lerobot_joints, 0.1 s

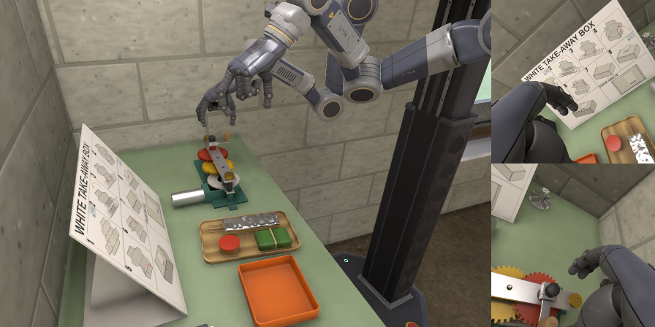R joints 29 12 -14 110 -3 -85 9, 465 -328 178, 0 0 -100, 91 -41 0, 73, tips 15 2 124, 24 89 126, 6 92 125, -10 40 66, -22 39 60. L joints -62 62 46 93 -48 -94 -10, 523 -8 351, 0 1 -100, -100 10 0, 73, tips 15 -2 124, 24 -89 126, 6 -92 125, -10 -40 66, -21 -39 60. Torso joints 689. Base. Camera 820 583 601, -38 -77 -51, -90 44 1
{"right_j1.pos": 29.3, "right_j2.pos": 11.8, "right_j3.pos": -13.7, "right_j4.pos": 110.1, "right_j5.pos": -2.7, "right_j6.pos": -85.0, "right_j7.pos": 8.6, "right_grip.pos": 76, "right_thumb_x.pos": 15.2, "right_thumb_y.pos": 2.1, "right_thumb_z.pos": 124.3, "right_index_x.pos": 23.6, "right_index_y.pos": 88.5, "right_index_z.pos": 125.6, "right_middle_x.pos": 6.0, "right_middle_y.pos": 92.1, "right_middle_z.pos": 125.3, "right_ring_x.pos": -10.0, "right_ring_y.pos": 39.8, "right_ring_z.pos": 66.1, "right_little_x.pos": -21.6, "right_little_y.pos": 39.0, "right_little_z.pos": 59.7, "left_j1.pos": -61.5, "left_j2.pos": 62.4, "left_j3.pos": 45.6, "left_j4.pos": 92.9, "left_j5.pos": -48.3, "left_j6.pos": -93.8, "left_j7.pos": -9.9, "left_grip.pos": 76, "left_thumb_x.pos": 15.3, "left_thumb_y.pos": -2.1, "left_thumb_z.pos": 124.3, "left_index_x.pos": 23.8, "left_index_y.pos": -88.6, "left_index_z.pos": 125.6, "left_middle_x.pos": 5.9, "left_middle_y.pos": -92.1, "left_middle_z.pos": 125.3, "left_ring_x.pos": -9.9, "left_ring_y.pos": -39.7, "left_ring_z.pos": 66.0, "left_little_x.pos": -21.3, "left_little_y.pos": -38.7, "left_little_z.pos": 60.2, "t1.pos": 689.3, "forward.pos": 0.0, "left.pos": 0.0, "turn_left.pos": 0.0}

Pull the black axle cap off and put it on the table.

{"right_j1.pos": 29.3, "right_j2.pos": 11.7, "right_j3.pos": -13.7, "right_j4.pos": 110.1, "right_j5.pos": -2.7, "right_j6.pos": -84.8, "right_j7.pos": 8.6, "right_grip.pos": 54, "right_thumb_x.pos": 15.2, "right_thumb_y.pos": 15.1, "right_thumb_z.pos": 124.3, "right_index_x.pos": 23.6, "right_index_y.pos": 77.3, "right_index_z.pos": 125.6, "right_middle_x.pos": 6.0, "right_middle_y.pos": 80.0, "right_middle_z.pos": 125.3, "right_ring_x.pos": -10.1, "right_ring_y.pos": 39.9, "right_ring_z.pos": 66.8, "right_little_x.pos": -21.6, "right_little_y.pos": 39.1, "right_little_z.pos": 59.6, "left_j1.pos": -63.6, "left_j2.pos": 55.6, "left_j3.pos": 49.4, "left_j4.pos": 93.8, "left_j5.pos": -40.1, "left_j6.pos": -89.1, "left_j7.pos": -13.2, "left_grip.pos": 54, "left_thumb_x.pos": 15.3, "left_thumb_y.pos": -15.1, "left_thumb_z.pos": 124.3, "left_index_x.pos": 23.8, "left_index_y.pos": -77.3, "left_index_z.pos": 125.6, "left_middle_x.pos": 5.9, "left_middle_y.pos": -79.9, "left_middle_z.pos": 125.3, "left_ring_x.pos": -10.1, "left_ring_y.pos": -40.2, "left_ring_z.pos": 66.2, "left_little_x.pos": -21.1, "left_little_y.pos": -38.6, "left_little_z.pos": 60.4, "t1.pos": 690.1, "forward.pos": -0.1, "left.pos": 0.0, "turn_left.pos": 0.0}
